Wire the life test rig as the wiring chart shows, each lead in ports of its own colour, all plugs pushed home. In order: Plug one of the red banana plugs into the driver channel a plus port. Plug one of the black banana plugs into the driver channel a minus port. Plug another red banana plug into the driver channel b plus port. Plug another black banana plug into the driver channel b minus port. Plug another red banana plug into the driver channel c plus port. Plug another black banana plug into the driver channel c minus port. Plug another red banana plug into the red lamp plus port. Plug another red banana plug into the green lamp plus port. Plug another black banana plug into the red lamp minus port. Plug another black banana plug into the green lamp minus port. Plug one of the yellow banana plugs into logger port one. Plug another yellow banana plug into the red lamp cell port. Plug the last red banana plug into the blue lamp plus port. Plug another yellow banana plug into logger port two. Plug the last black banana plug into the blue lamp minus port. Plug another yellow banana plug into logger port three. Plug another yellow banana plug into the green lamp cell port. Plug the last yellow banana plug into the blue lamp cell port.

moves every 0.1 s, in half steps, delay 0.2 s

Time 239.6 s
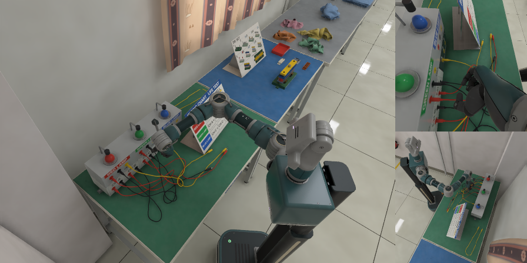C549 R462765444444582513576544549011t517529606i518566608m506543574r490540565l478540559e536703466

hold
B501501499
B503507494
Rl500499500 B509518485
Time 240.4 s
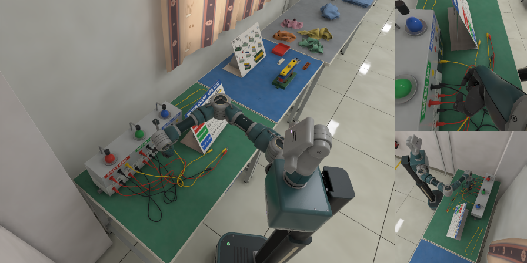C549 R461765442446582518580543542011t517529606i518566608m506543574r490540566l479539559e536703459

B531557449
B529555450
B527550455
B523542462
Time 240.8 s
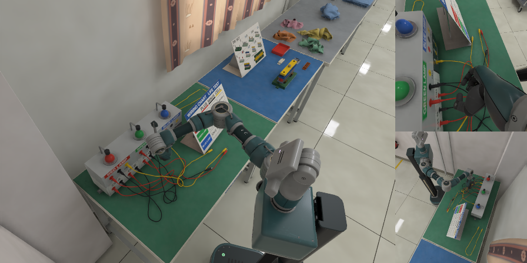C549 R460765440449582526585543530011t517529606i518566608m506543574r490540566l479539559e537703446

B517532471
B510520481
B504508492
hold
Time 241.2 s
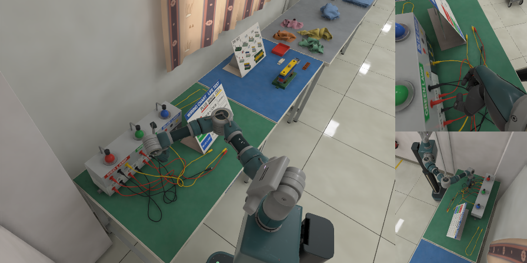C549 R459765439451582530587543523011t517529606i518566608m506543574r490540566l479539559e537703438

hold
hold
hold
hold
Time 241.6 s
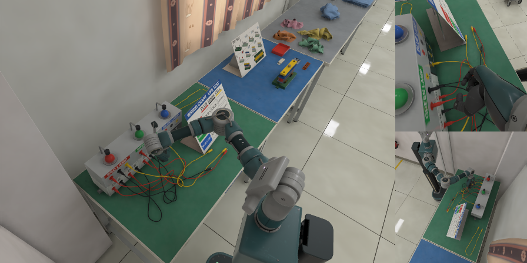C549 R460765440451582529587543523011t517529606i518566608m506543574r490540566l479539559e537703438

hold
hold
R504500499
R523502506501506498500
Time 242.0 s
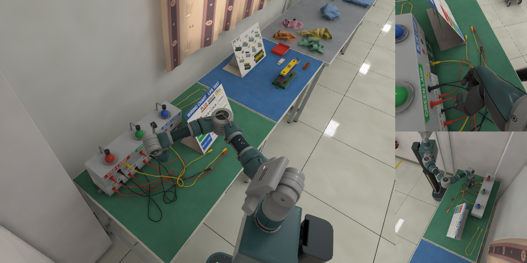C549 R459765439451582529587543523011t517529606i518566608m506543574r490540566l479539559e537703438

R546508513501512498500
R572514525501520496500
R590518533502524494500
R598522536500526494500
